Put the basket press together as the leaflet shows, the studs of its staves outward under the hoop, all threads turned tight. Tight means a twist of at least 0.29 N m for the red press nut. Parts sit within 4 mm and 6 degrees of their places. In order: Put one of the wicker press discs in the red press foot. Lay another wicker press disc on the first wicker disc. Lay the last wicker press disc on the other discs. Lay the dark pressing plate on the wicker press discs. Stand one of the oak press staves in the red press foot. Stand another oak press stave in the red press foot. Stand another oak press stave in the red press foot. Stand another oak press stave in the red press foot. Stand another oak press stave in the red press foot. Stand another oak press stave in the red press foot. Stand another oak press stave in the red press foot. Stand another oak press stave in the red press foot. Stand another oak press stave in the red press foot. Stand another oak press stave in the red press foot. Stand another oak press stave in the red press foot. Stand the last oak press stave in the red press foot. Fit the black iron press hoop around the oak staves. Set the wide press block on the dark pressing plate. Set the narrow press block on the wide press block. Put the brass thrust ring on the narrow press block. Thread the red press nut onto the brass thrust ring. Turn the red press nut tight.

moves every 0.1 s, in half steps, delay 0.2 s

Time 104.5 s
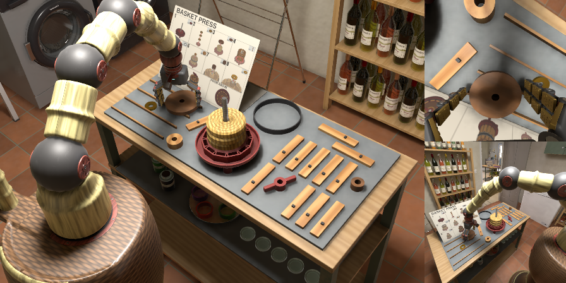C544 R447814624501600507402500520132e427670547

hold
hold
R500496498
hold
hold
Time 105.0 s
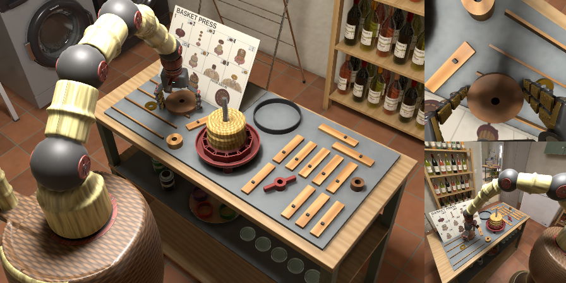C544 R447815624501600507402500520126e428672547

hold
hold
R500468496500500500490
R505436492
R518402473
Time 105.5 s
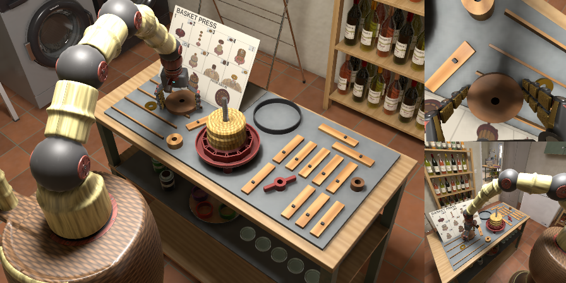C544 R447815624501600507402500520126e427671547

R533392442
R545388421
R551390414
R551394414
R549394418
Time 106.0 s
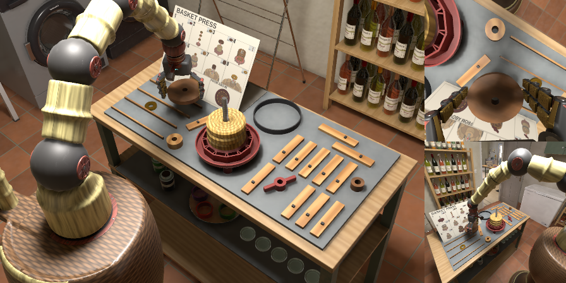C544 R455789611501600508402500520126e430647533

R549394416
R551394414
R553398410
R558402406
R564414401
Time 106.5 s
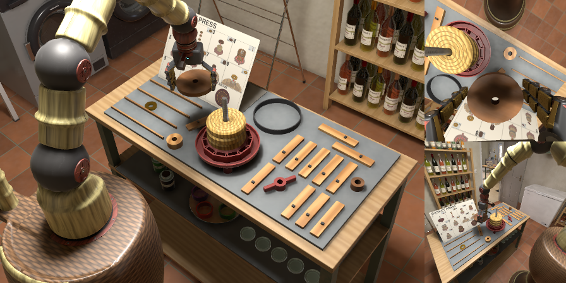C544 R468764590501600508402500520125e433625513

R571430397
R573454398
R570474405
R554500426
R536518451
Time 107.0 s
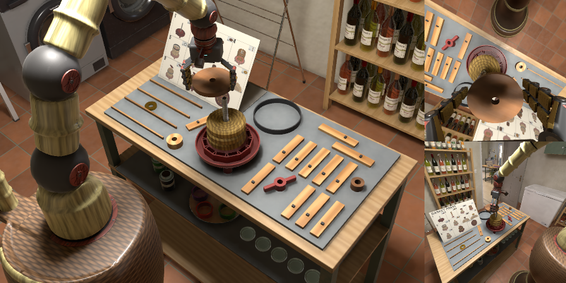C544 R485749566501600508402499520125e436614495

R518520475
R507514493
hold
hold
hold
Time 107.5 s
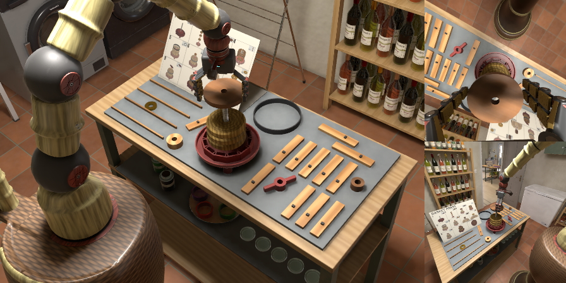C544 R490754560501600507402500520125e439615494

hold
hold
hold
hold
hold
hold
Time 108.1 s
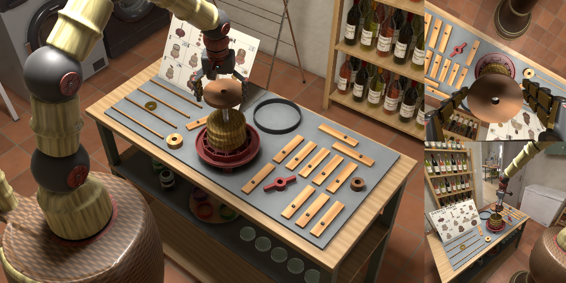C544 R490753560501600507402500520125e439615494

R498496496
hold
R498498496
hold
R498496498
hold
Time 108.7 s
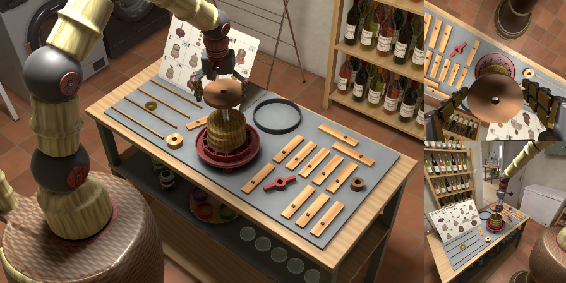C544 R490754560501600507402500520125e439615494

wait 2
R500502498
R500506498
R500510496
R500508498
R500508498
R498508498
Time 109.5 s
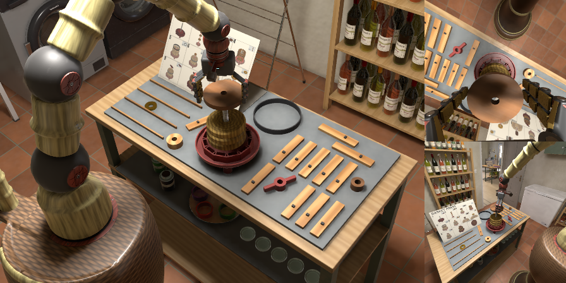C544 R490756560501600507402500520125e440616495

R498508496502500500500
R498506498
R500502498
hold
hold
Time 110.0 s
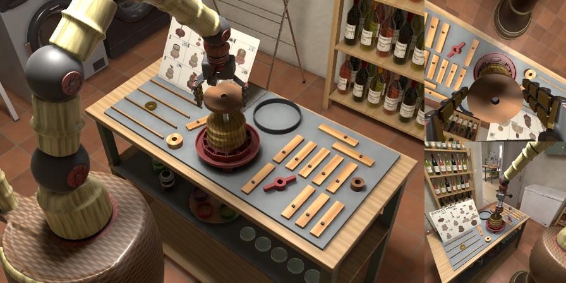C544 R490758560501600507402499520125e441617496

hold
hold
hold
R500494500
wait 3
R498526498
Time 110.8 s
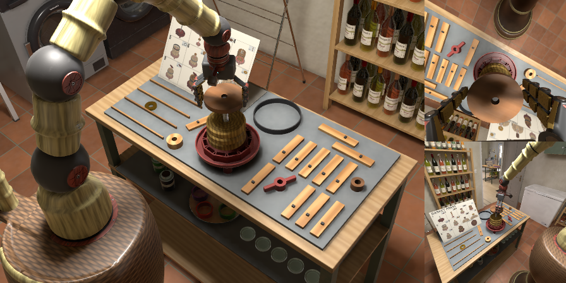C544 R490758560501600507402499520125e441617496

R498554498
R498572498
R500568498
R498560496
R498548496
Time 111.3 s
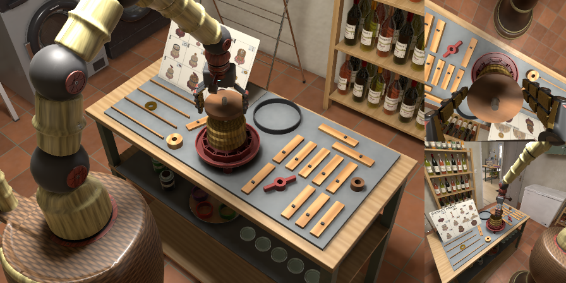C544 R490769560501600507402499520125e445624501

R498532496
R498520498500500500510
hold
hold
hold
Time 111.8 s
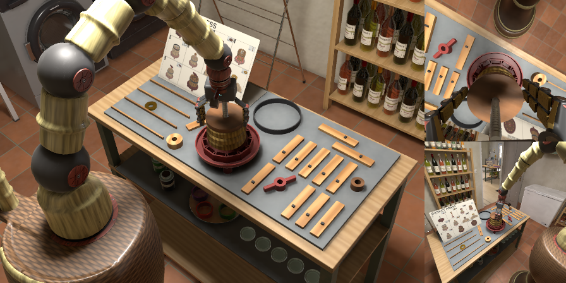C544 R490780560501600507402499520125e448629504

Re507498511
hold
hold
hold
R495472484
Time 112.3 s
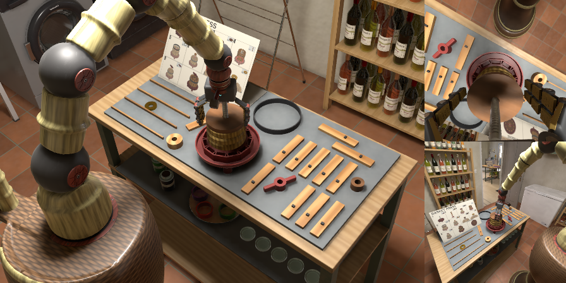C544 R490780560501600507402499520132e448628505

R492446469
R493416463
R491402465
R496392480
R499394492
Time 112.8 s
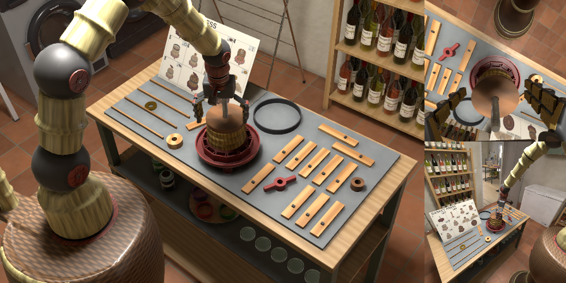C544 R489769555501600508402500520132e442618495

R502410500
R502430500
R500456500
R500474498
hold
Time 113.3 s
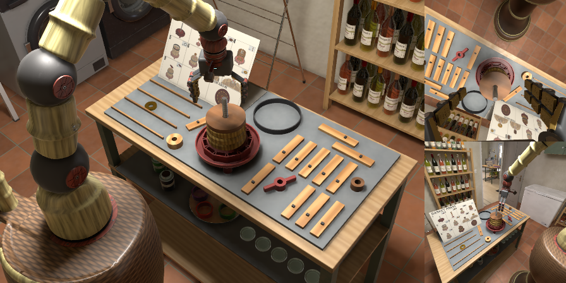C544 R488747553501600508402500520132e435609487

hold
hold
hold
R498496498 B503505500
B509512500
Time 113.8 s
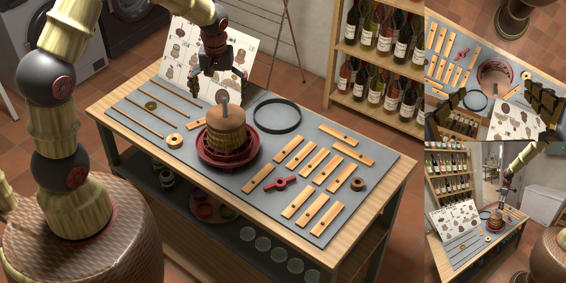C544 R489745553501600507402499520132e435609487

B516522500
B522530500
B527538500
B532544500
B536549500
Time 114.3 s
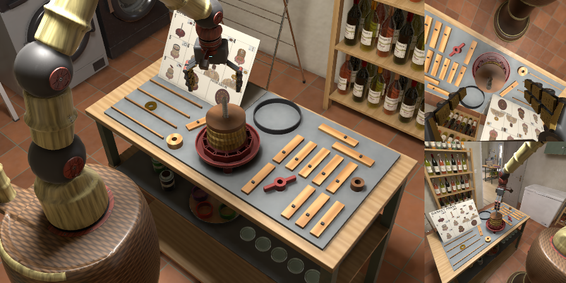C544 R483745566501600507402499520132e429609501

B538552500
B539554500
B539554500
B538552500
B535549500
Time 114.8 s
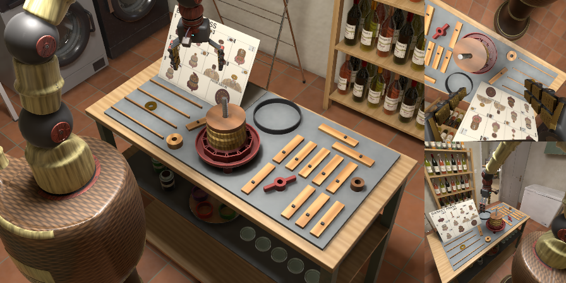C544 R469745596501600507402499520132e416609529

B531544500
B527537500
B522529500
B515521500
B508511500
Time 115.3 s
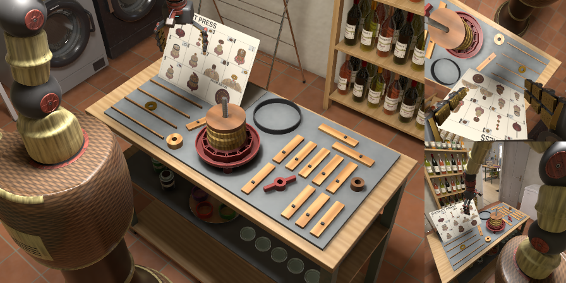C544 R458745619501600507402500520132e405609552

hold
hold
hold
hold
hold
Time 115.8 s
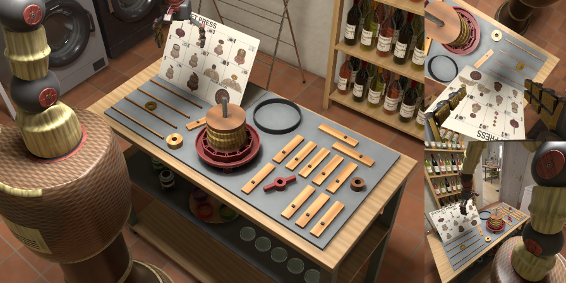C544 R457745621501600507402499520132e403609556

hold
hold
hold
hold
R502490472500500500460
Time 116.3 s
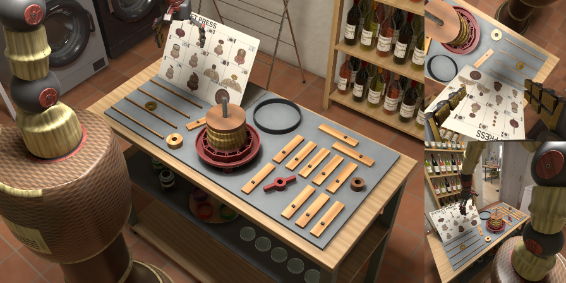C544 R457745622501600507402499520132e404609556

R507486444502502500460
R511496409504506498460
R516516383506508497500
R517532369506510497460
R521538369508512495460
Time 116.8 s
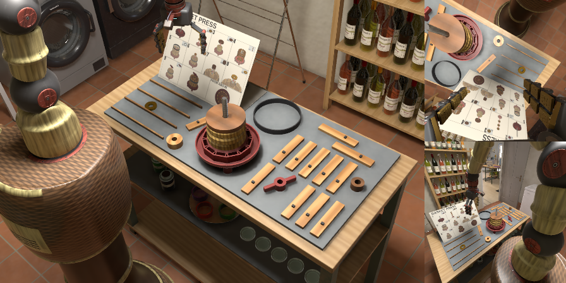C544 R459745606502599510403500523123e401606546

R523542371508514495460
R524544374508516495460
R528546374511518493460
R532548374513520491460
R538552377513522491462
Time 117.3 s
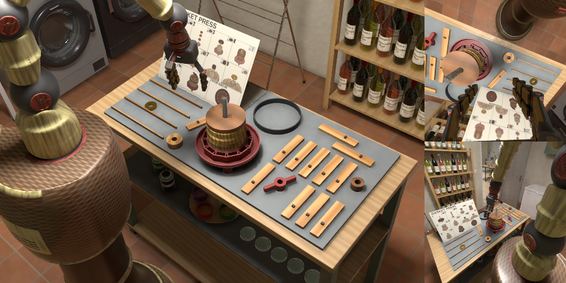C544 R466756574508598519406501535077e403606533

R544556381513522491500
R553562390513522491500
R561568397513522491500
R568574407513522491500
R571580415513520491500
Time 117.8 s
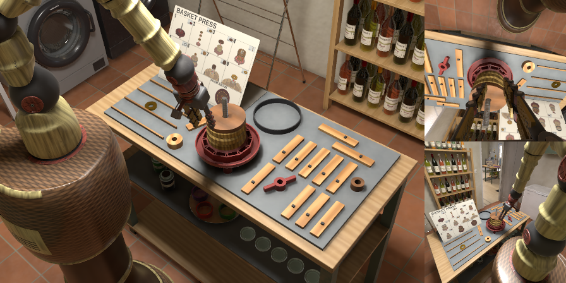C544 R479772545519594529415501552039e410619520

R576584428511518491500
R579588438509516493500
R576588450507514493500
R569584462504510494500
R552572474502506494500
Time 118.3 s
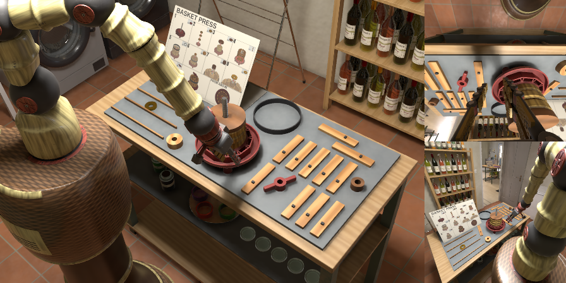C544 R498794527528590535423499564039e425643509

R537556485
R519536493
R508516499500502498500
R500504500
hold
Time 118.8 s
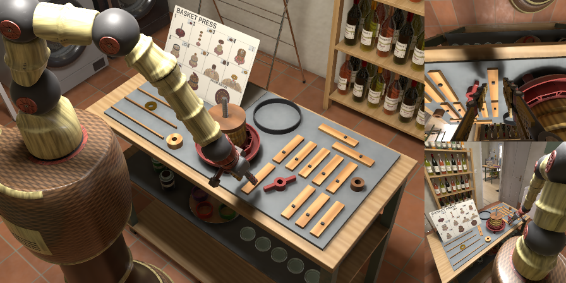C544 R507807523530589535425499566039e433656507

hold
hold
hold
R498498502
hold
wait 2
